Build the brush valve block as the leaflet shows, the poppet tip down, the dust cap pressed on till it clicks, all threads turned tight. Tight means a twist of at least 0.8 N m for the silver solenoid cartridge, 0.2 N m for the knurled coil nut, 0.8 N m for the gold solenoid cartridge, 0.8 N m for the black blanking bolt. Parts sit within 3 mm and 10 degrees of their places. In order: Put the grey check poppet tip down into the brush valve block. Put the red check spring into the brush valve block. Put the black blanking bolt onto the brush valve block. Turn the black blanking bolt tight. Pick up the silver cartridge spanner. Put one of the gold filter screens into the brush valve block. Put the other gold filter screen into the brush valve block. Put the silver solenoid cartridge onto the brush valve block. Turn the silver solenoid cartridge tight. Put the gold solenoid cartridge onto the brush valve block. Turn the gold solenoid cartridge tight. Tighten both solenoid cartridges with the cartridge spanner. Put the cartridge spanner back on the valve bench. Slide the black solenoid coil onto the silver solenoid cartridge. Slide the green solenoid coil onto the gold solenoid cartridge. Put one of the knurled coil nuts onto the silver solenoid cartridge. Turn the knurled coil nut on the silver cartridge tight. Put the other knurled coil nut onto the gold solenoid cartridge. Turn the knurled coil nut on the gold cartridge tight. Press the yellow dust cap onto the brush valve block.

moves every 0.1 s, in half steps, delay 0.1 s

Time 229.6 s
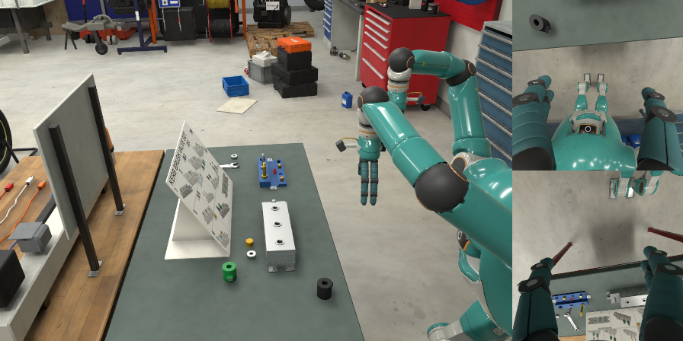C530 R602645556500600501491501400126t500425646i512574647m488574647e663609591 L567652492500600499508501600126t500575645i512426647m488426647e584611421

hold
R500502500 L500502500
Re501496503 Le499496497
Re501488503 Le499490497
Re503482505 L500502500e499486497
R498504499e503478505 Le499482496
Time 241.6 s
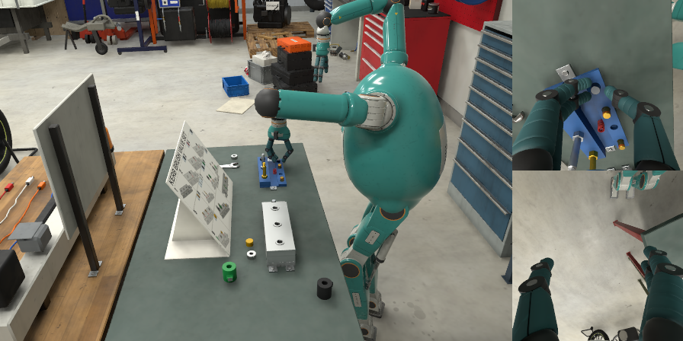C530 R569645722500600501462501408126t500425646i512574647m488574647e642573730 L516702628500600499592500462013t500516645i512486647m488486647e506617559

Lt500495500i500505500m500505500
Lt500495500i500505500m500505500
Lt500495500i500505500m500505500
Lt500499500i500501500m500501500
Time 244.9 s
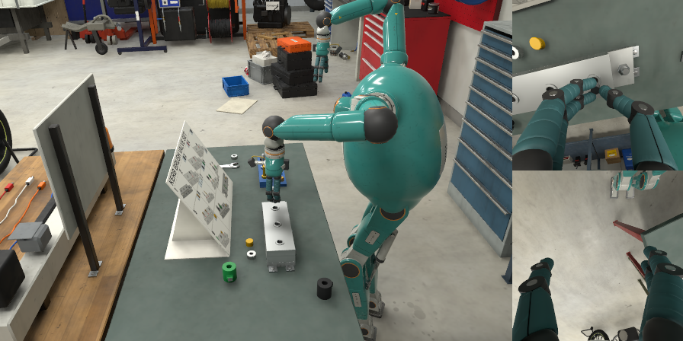C530 R569645722500600501462501408126t500425646i512574647m488574647e642573730 L509684529500600501522499598003t500511645i512490647m488491646e572609493

L500500500497500501500
hold
hold
L499512502503500499500
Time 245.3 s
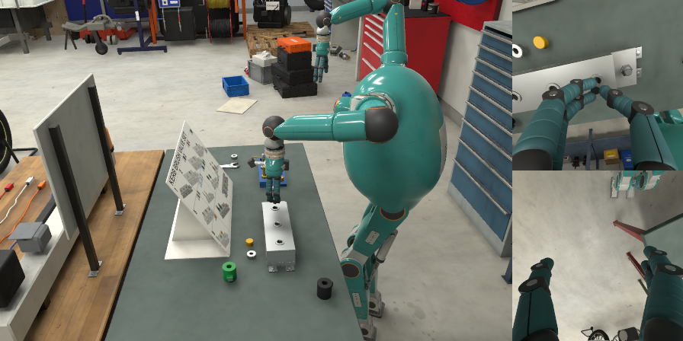C530 R569645722500600501462501408126t500425646i512574647m488574647e642573730 L508684529499600500522500598003t500511645i512490647m488491646e573609493

L499524502503500497500
L500524500
L500516500
L500514500
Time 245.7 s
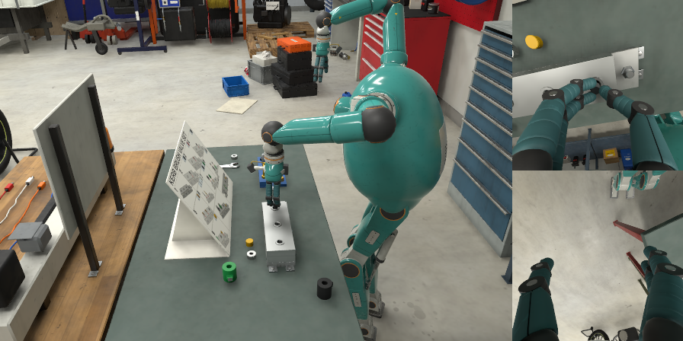C530 R569645722500600501462501408126t500425646i512574647m488574647e642573730 L508688529501600501522499598003t500511645i512490647m488491646e571609494

L499512502
L500508500
hold
hold
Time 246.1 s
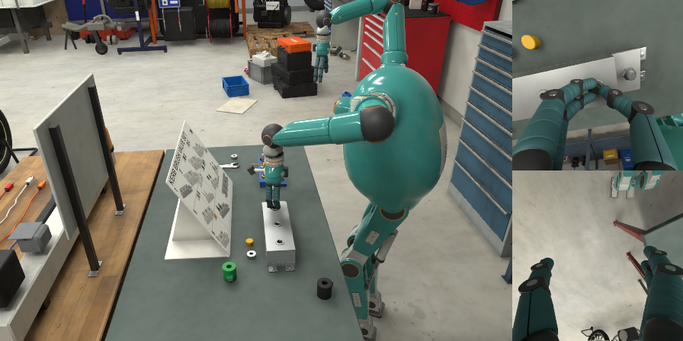C530 R569645722500600501462501408126t500425646i512574647m488574647e642573730 L508690529501600501522499598003t500511645i512490646m488491646e570609494

Lt500497499i500503499m500502499
Lt500499500i500500501m500500501
Lt500501500i500498500m500498500
Lt500503500i500497500m500497500
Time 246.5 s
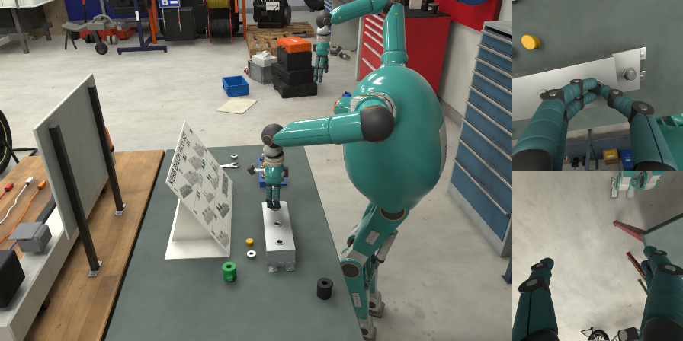C530 R569645722500600501462501408126t500425646i512574647m488574647e642573730 L508690529501600501522499598004t500512646i512490647m488491647e570609494

Lt500504500i500495500m500495500
Lt500506499i500493500m500492500
Lt500504500i500492501m500491501
Li500492501m500492501
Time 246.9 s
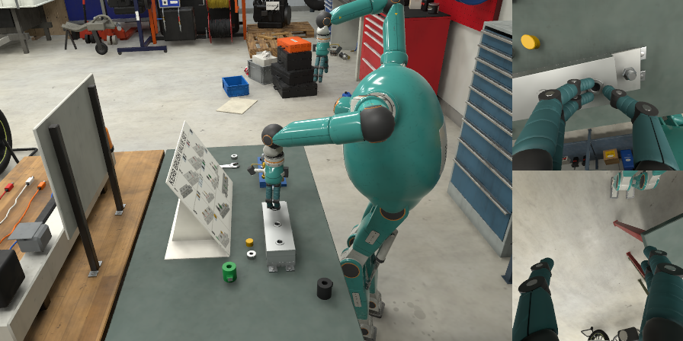C530 R569645722500600501462501408126t500425646i512574647m488574647e642573730 L509690529501600501522499598014t500517645i512486646m488486646e570609494

Lt500501500m500494501
Lm500499500
Li500501500m500502500
hold
Li500502500
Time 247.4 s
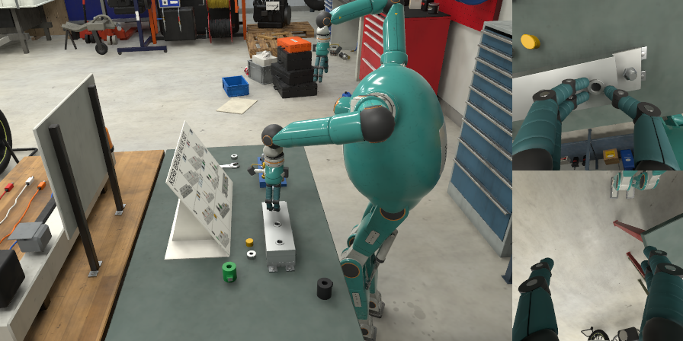C530 R569645722500600501462501408126t500425646i512574647m488574647e642573730 L509690529501600501522499598020t500518645i512481647m488481647e570609494

hold
Li500501500
L500488506e503508497
L501466517500498500500
L501466544500492500500
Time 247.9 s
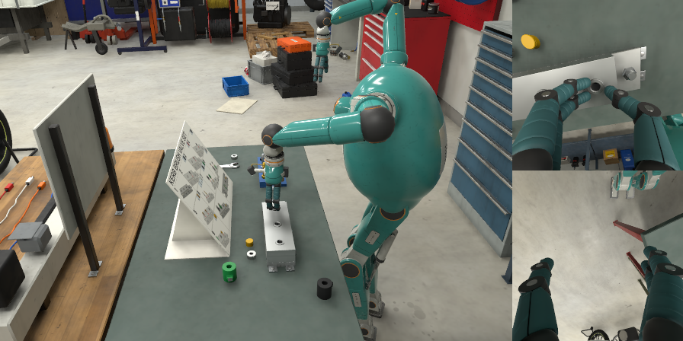C530 R569645722500600501462501408126t500425646i512574647m488574647e642573730 L509689529501600501522499598019t500519645i512482647m488482647e571609493

L501488584500484500500
L501510616500478500500
L501518630500474500500
L501520637500474500500
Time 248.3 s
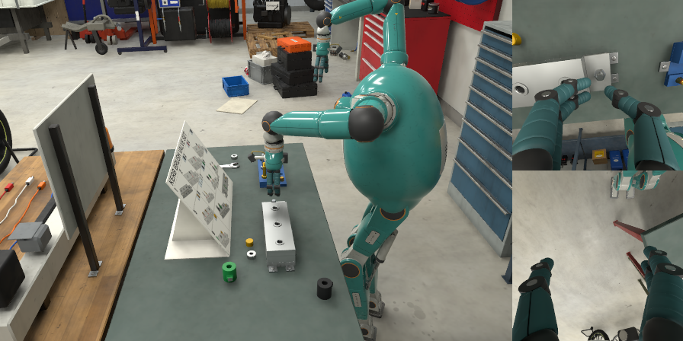C530 R569645722500600501462501408126t500425646i512574647m488574647e642573730 L509686546500600501511499599019t500519645i512482647m488482647e562609496

L502520639500474500500
L503520637500474500500e378502579
L502520639500472500500e383498597
L500518632500474500500e397498606
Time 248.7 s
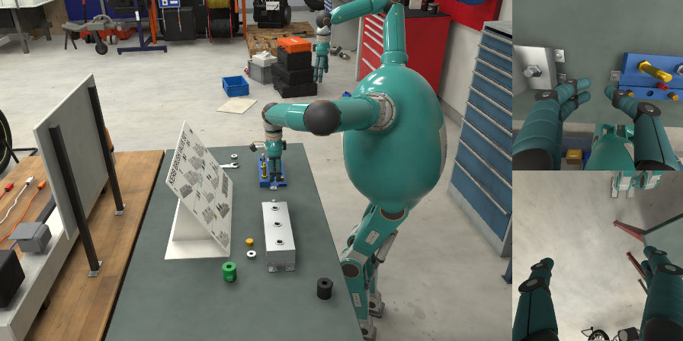C530 R569645722500600501462501408126t500425646i512574647m488574647e642573729 L509690576500600500492500600019t500519645i512482647m488482647e536609510

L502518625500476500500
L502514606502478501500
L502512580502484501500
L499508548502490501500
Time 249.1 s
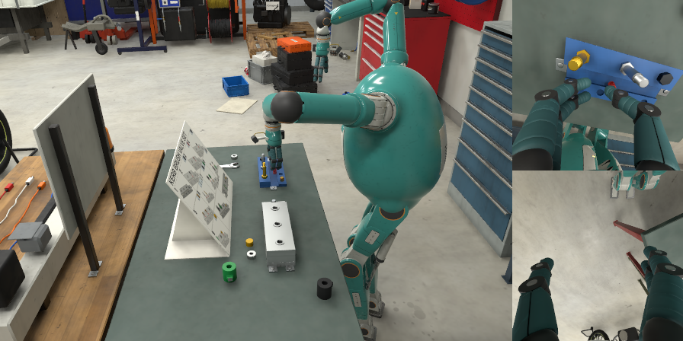C530 R569645722500600501462501408126t500425646i512574647m488574647e642573729 L510694602500600499474501597019t500519645i512482647m488482647e516610532

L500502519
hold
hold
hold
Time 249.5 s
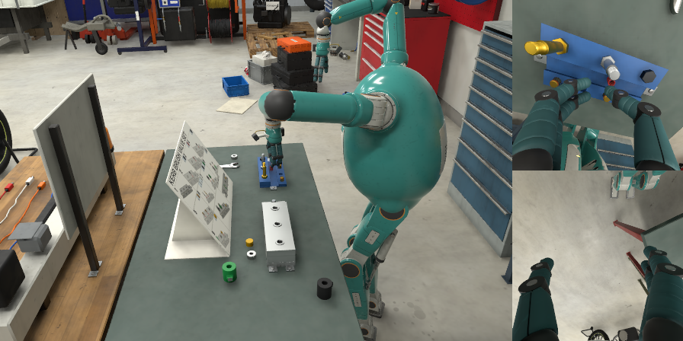C530 R569645722500600501462501408126t500425646i512574647m488574647e642573729 L510695609500600500470500595019t500519645i512482647m488482647e513611538

L494482513
L490466526
L490476531
L491498529
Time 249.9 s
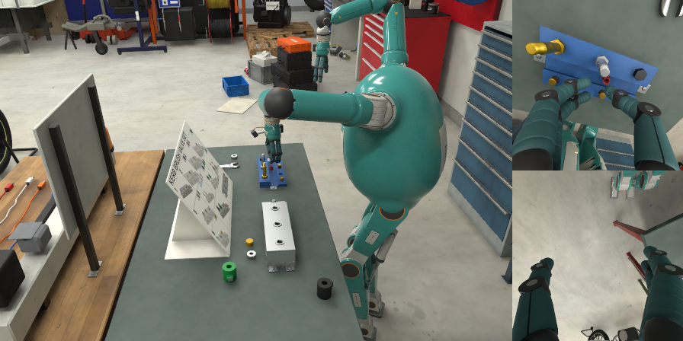C530 R569645722500600501462501408126t500425646i512574647m488574647e642573729 L508691612500600500470500595019t500519645i512482647m488482647e512609541

L493518517
L496532507e491510514
L499524502
L500508500500502500500
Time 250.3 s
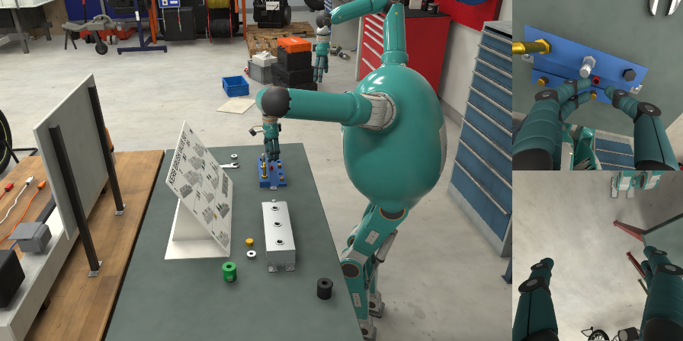C530 R569645722500600501462501408126t500425646i512574647m488574647e642573729 L507694615500600500470500595019t500519645i512482647m488482647e511611545

hold
hold
L502516501500498500500
L502530501
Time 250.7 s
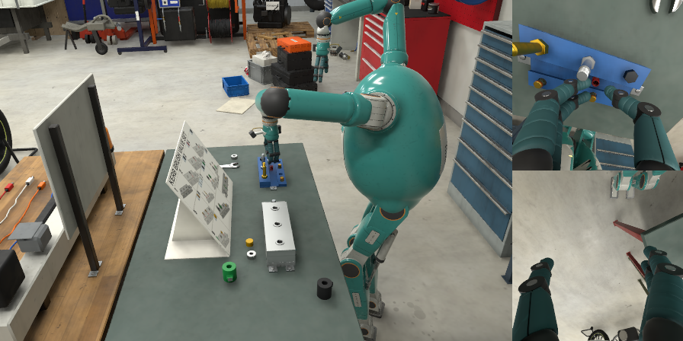C530 R569645722500600501462501408126t500425646i512574647m488574647e642573729 L507695615500600500471500596019t500519645i512482647m488482647e510612545

L500534500
L498528499
L499518497t500501500i500499500
hold
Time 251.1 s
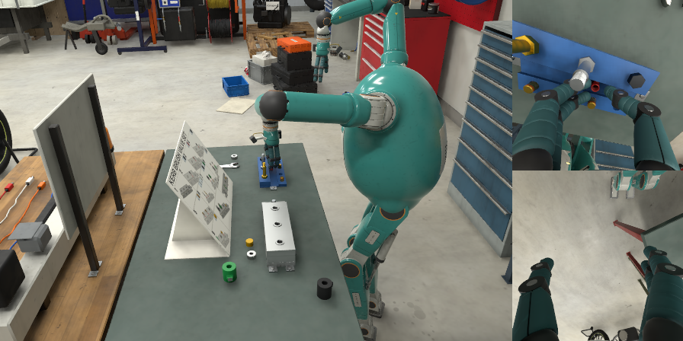C530 R569645722500600501462501408126t500425646i512574647m488574647e642573729 L508701616500600500470500595018t500518645i512483646m488482647e509614546

hold
L496500501500500500500t500502501i500499501
hold
hold
L494502500
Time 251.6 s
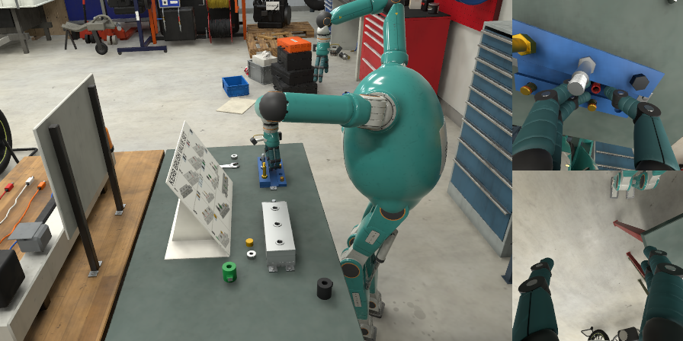C530 R569645722500600501462501408126t500425646i512574647m488574647e642573729 L508702615500600500470500595019t500518645i512482647m488482647e509615546

L492502499t500503501
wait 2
Lt500504501
hold
Lt500498501i500505500m500504500
Lt500496501i500506500m500505500
Lt500496500m500505500
Lt500494500i500507499m500505500
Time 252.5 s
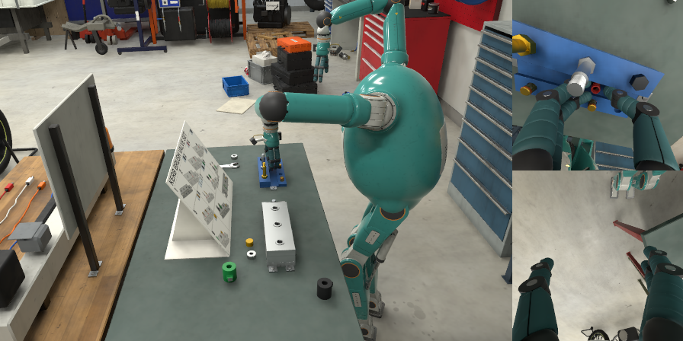C530 R569645722500600501462501408126t500425646i512574647m488574647e642573729 L508702615500600500470500595016t500517646i512482648m488485647e509615546

Lt500494500i500508499m500505500
Lt500494500i500508499m500505500
Lt500494500i500508499m500505500
Lt500497500i500509499m500505500
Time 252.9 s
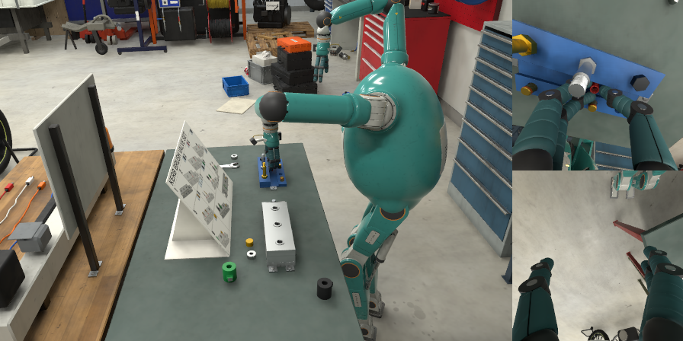C530 R569645722500600501462501408126t500425646i512574647m488574647e642573729 L508702615501600500470501595006t500510646i512484648m488491647e509615546

Lt500497499i500506498m500502499
Lt500495497i500508496m500502498
Lt500494496i500509496
Lt500494497i500510496m500502499
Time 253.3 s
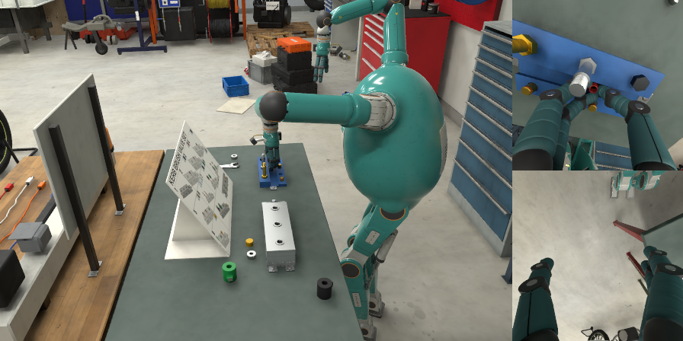C530 R569645722500600501462501408126t500425646i512574647m488574647e642573729 L508702615501600500470501595001t500507645i512484648m488494646e509615546

Li500510497
Lt500496499
hold
L493498502m500501500
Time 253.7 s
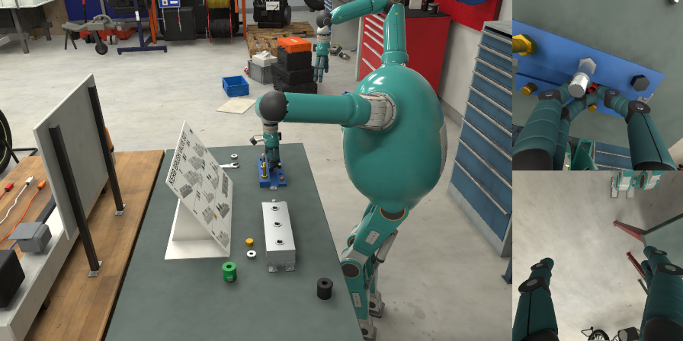C530 R569645722500600501462501408126t500425646i512574647m488574647e642573729 L508702615501600500470501595000t500506645i512484648m488495646e509615546

L493480502
L493458502
L494444500
L496444499i500512496
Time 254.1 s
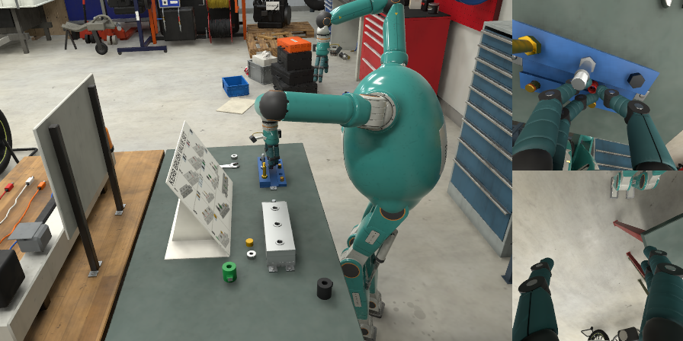C530 R569645722500600501462501408126t500425646i512574647m488574647e642573729 L507698615500600500470500595000t500506645i512484648m488495646e510613545

L500448500t500497499i500509497m500500501
L502448501e510470495
L501448492
L500454479500496500500
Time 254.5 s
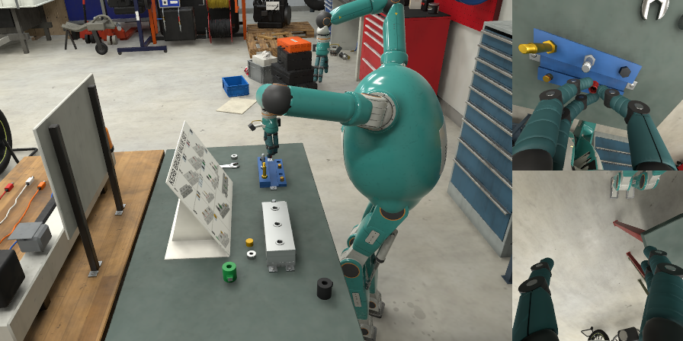C530 R569645722500600501462501408126t500425646i512574647m488574647e642573730 L507685615500600500470500595000t500507646i512485648m488495647e513606542

L501470452500484500500
L501490423499472497500
L500502395498462499500
L501506379500456500500
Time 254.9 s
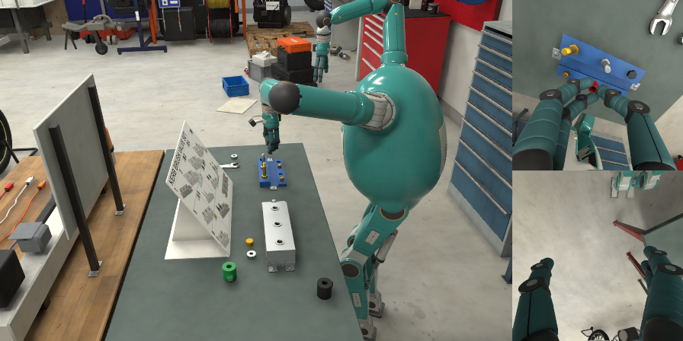C530 R569645722500600501462501408126t500425646i512574647m488574647e642573730 L507680605500600500459500591000t500507646i512485648m488495647e518605533

L502508368500454500500
L501508366500454500500
L500508368500454500500
L502508368498454499500
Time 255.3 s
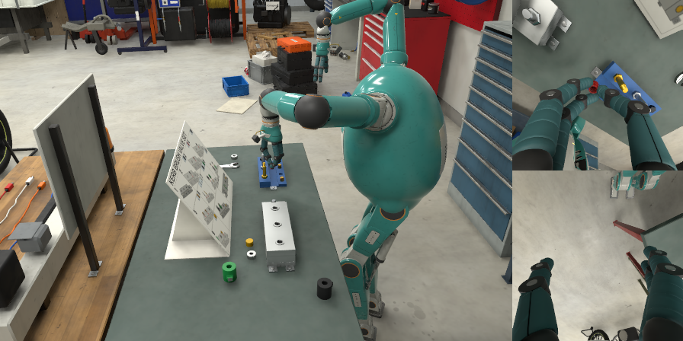C530 R569645722500600501462501408126t500425646i512574647m488574647e642573730 L507681578500600500431500572000t500507646i512485648m488495647e536607510

L502508368498456499500
L500508368498456499500
L501506379500458500500e586512466
L501506391500462500500
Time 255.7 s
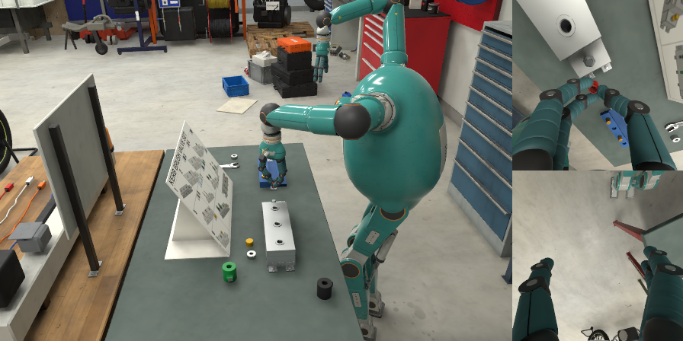C530 R569645722500600501462501408126t500425646i512574647m488574647e642573730 L507683549500600500411500545000t500507646i512485648m488495647e559608497

L500504414498470499500
L502504440498480499500
L499502470497490501500
hold
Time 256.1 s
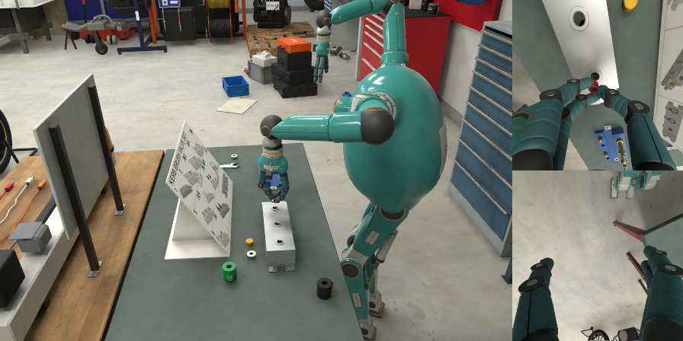C530 R569645722500600501462501408126t500425646i512574647m488574647e642573729 L508684529500600500403500522000t500507646i512485648m488495647e572610493

hold
L499500502500500500500
hold
L497510503495500494500
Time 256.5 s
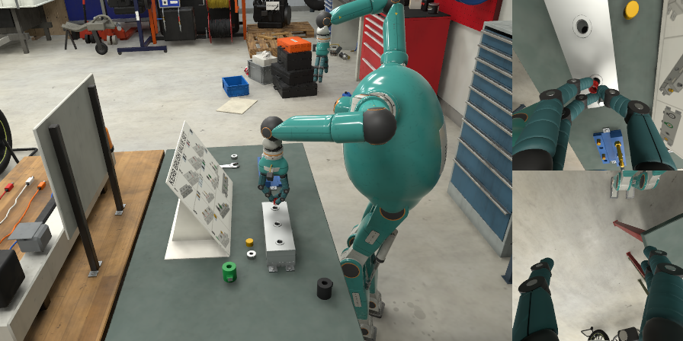C530 R569645722500600501462501408126t500425646i512574647m488574647e642573729 L507684528500600500402500522000t500507646i512485648m488495647e572610493

L496520507490500491500
L496520505
L497516501497500497500
L500514500
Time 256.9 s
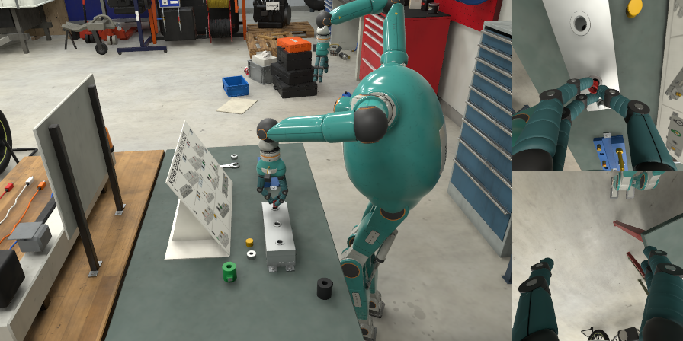C530 R569645722500600501462501408126t500425646i512574647m488574647e642573729 L507688529504600495403505522000t500507646i512485648m488495647e566609495

L502514501
hold
hold
hold
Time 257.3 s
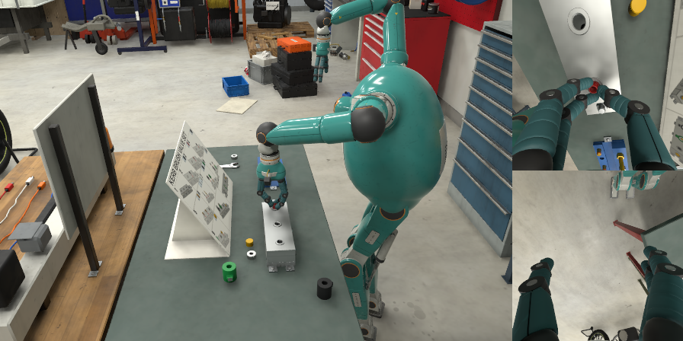C530 R569645722500600501462501408126t500425646i512574647m488574647e642573729 L507690529505600495403506522000t500507646i512485648m488495647e565609495

Lt500498499i500504499
Lt500499500i500501500
Lt500502500i500498500m500498500
Lt500503500i500497500m500497500
L500502500t500504500i500496500m500495500
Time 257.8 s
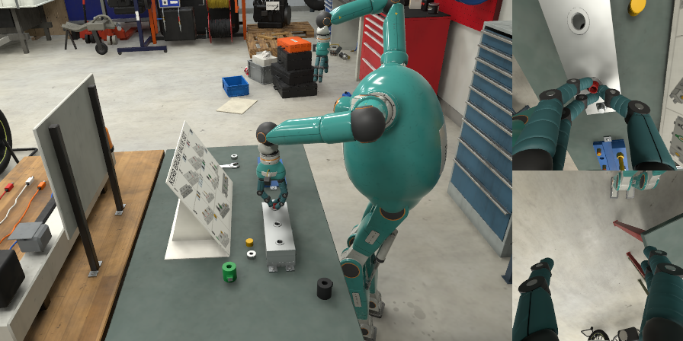C530 R569645722500600501462501408126t500425646i512574647m488574647e642573729 L507690529505600495403506522002t500509646i512484648m488495646e565609495

Lt500509499i500493499m500488500
Lt500509500i500492499m500486500
Lt500506500i500493499
Li500500499m500496500
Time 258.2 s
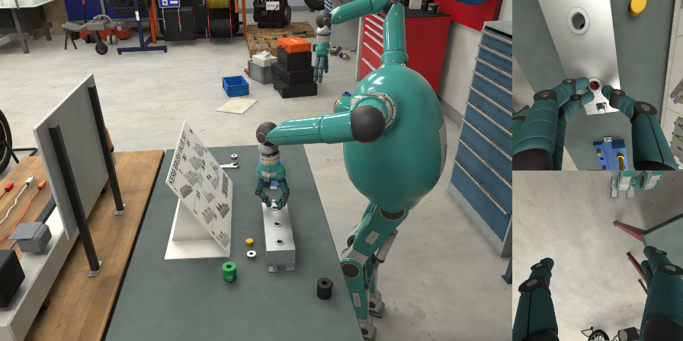C530 R569645722500600501462501408126t500425646i512574647m488574647e642573729 L507690529505600495403506522020t500517646i512477647m488483646e565609495

Li500505500m500500501
Li500506500m500502500
Li500505500
Lm500501500
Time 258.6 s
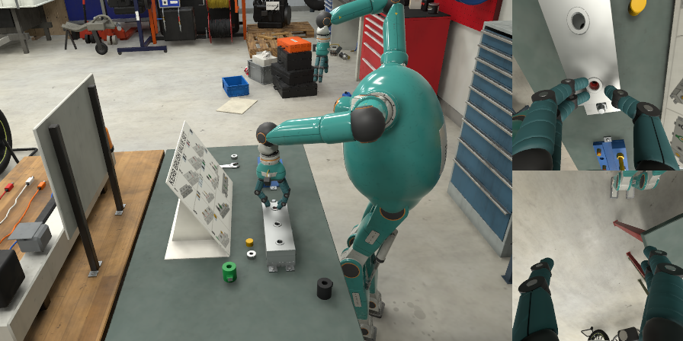C530 R569645722500600501462501408126t500425646i512574647m488574647e642573729 L507690529505600495403506522021t500518646i512480647m488482647e565609495

hold
hold
L498478512502502501500t500505500i500496500m500496500
L497458529502508501500
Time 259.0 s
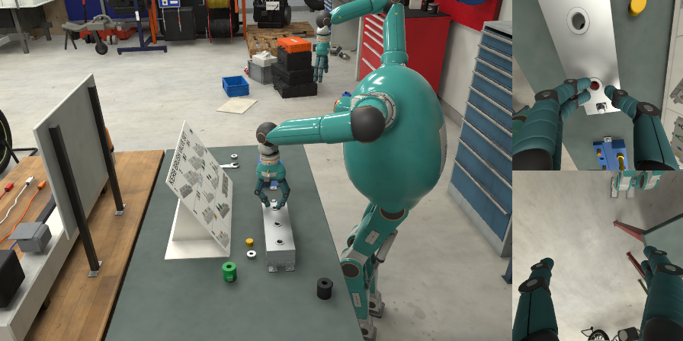C530 R569645722500600501462501408126t500425646i512574647m488574647e642573729 L507689529505600495403506522019t500519646i512482646m488482647e565609495

L494462565502520501500i500496500
L491480600502530501500m500498500
L490490623502536501500
L489490633501540503500
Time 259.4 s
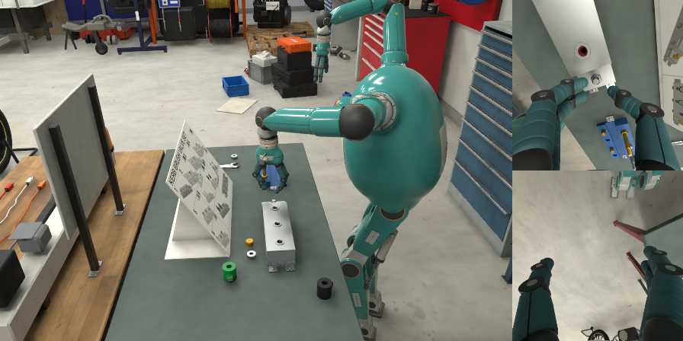C530 R569645722500600501462501408126t500425646i512574647m488574647e642573729 L505682550503600496409504542028t500523646i512478647m488478647e554608499

L489488635502540501500
L489488635502540501500e402490572
L488492637504540501500e403486582
L489494635504540501500e413484590
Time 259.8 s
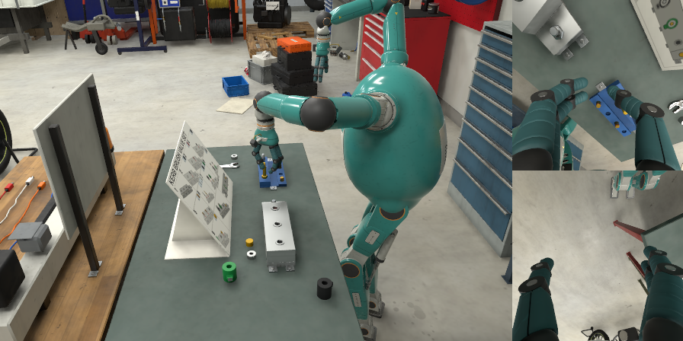C530 R569645722500600501462501408126t500425646i512574647m488574647e642573729 L503680576501600496424503564028t500523646i512478647m488478647e537607509

L489498635504540499500
L488494637504540501500
L491508634504540501500
L489516627504538499500
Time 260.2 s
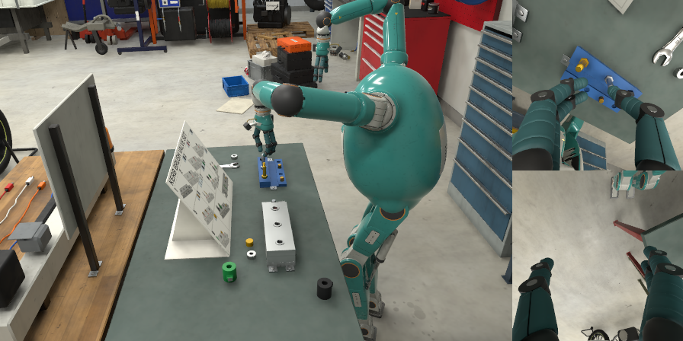C530 R569645722500600501462501408126t500425646i512574647m488574647e642573729 L500680609500600498450502586028t500523646i512478647m488478647e515606538

L490530606504532499500e460516599
L493542582504526501500
L496548547502514501500
L499548516502504501500
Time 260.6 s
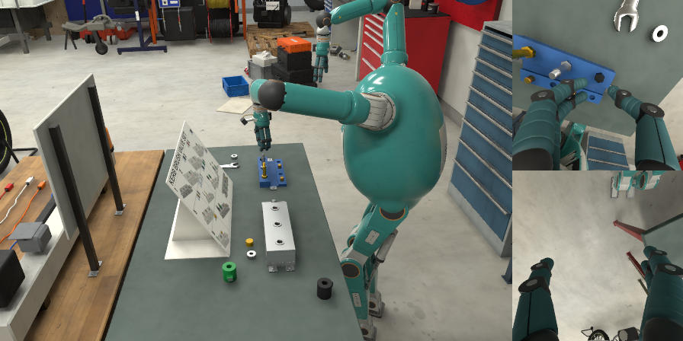C530 R569645722500600501462501408126t500425646i512574647m488574647e642573729 L499687627500600500467500594028t500523646i512478647m488478647e509609553

L499530502
hold
hold
hold
L501508498500524500500
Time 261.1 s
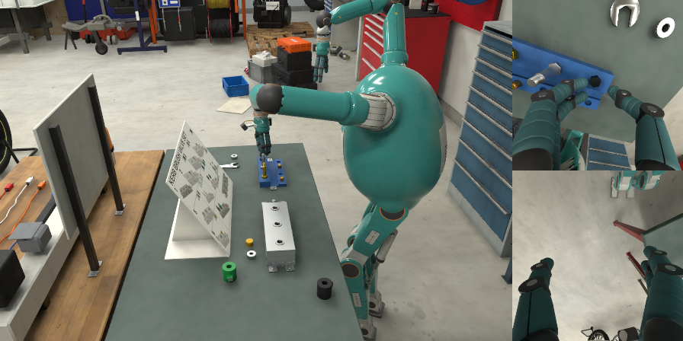C530 R569645722500600501462501408126t500425646i512574647m488574647e642573729 L499692628500600500467500594028t500523646i512478647m488478647e507612556

L501518498497544501500
L501520498497540501500
L501520498500528500500
L500522500500514500500
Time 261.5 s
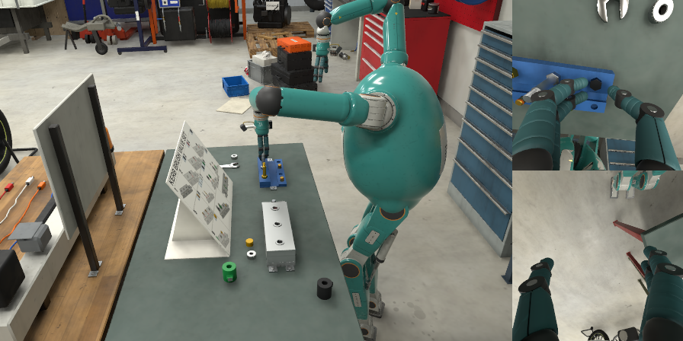C530 R569645722500600501462501408126t500425646i512574647m488574647e642573729 L499695627500600499490501599028t500523646i512478647m488478647e507614556

L500524500500504500500
hold
L500504500
hold
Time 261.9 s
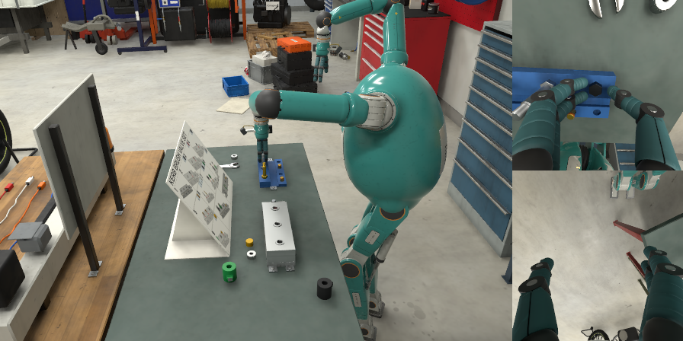C530 R569645722500600501462501408126t500425646i512574647m488574647e642573729 L499699627500600500496500600028t500523646i512478647m488478647e506617557

hold
Lt500494500i500505500m500505500
hold
Li500505500m500505500
Lt500494500i500505500m500505500
Lt500494500i500505500m500505500
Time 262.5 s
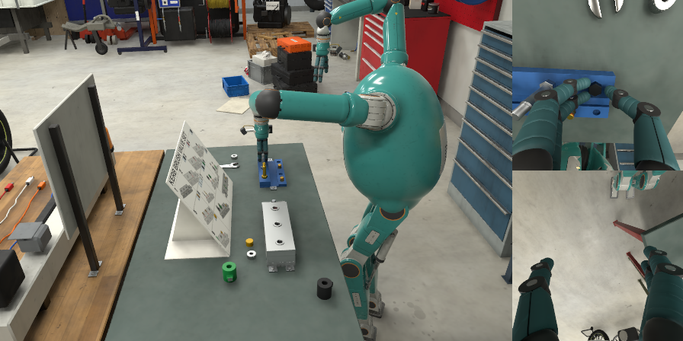C530 R569645722500600501462501408126t500425646i512574647m488574647e642573729 L499699627500600500496500600019t500518646i512482647m488482647e506617557

Lt500494500i500505500m500505500
Lt500499500i500501500m500501500
Lt500495497i500503498m500504498
Lt500491496i500507497m500507497
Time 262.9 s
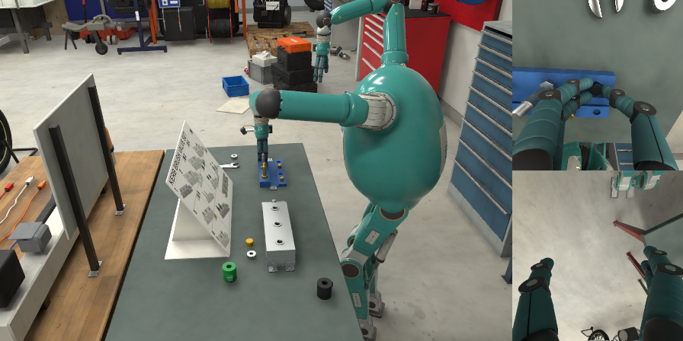C530 R569645722500600501462501408126t500425646i512574647m488574647e642573729 L499699627500600500496500600013t500515646i512485647m488485647e506617557

Lt500489495i500508497m500508497
hold
Li500508497
hold
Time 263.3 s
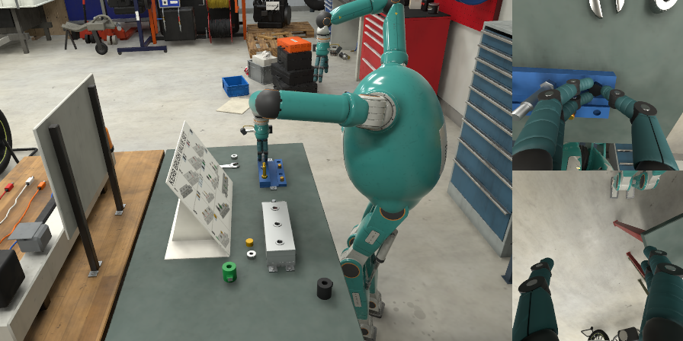C530 R569645722500600501462501408126t500425646i512574647m488574647e642573729 L499699627500600500496500600010t500513645i512486646m488486646e506617557

hold
L500480500
L500458500
L500446500
L501446498e508468494
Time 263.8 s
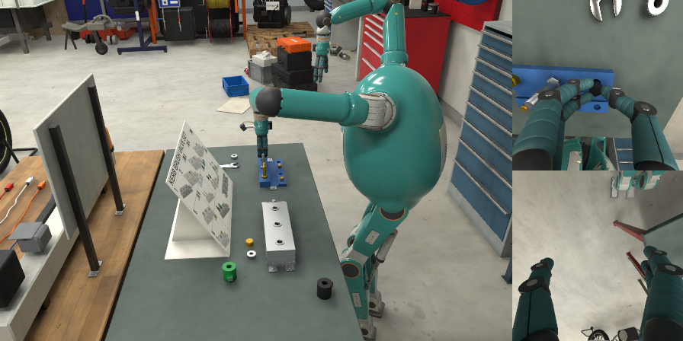C530 R569645722500600501462501408126t500425646i512574647m488574647e642573729 L499693627500600500496500600010t500513645i512486646m488486646e507615556

L502448494500498500500
L502450486500492500500
L504452459500470500500
L506458428500446500500
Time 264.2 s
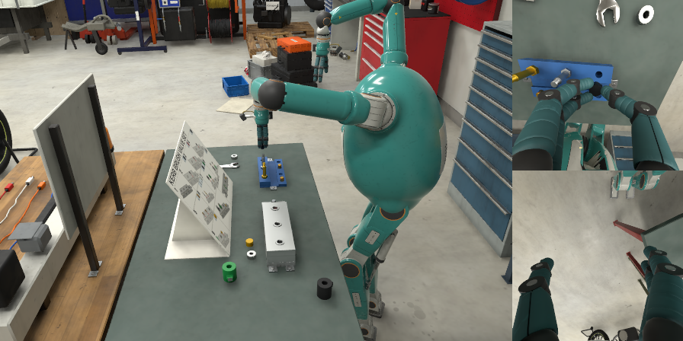C530 R569645722500600501462501408126t500425646i512574647m488574647e642573730 L499681623499600500486500599010t500513645i512486646m488486646e510607550

L507472399500424500500
L510484377501410498500
L513494368501402498500e570490386
L512502370499402497500
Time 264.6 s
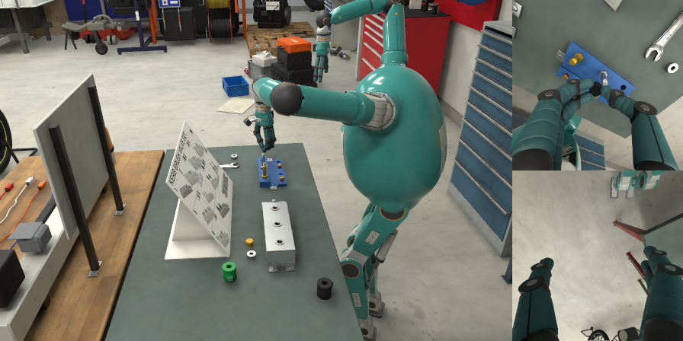C530 R569645722500600501462501408126t500425646i512574647m488574647e642573730 L501677601499600500436499577010t500513645i512486646m488486646e518605533

L511506371498402499500
L512514370498402499500
L510514369498404499500
L510514369500402500500
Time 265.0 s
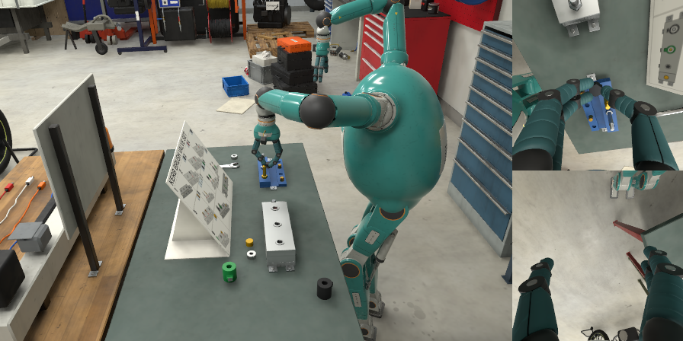C530 R569645722500600501462501408126t500425646i512574647m488574647e642573729 L504678573500600500401500513010t500513645i512486646m488486646e536606510

L512514370500402500500
L511514371500404500500e601514452
L510514377498408499500e589516463
L509512392499420497500e572514477
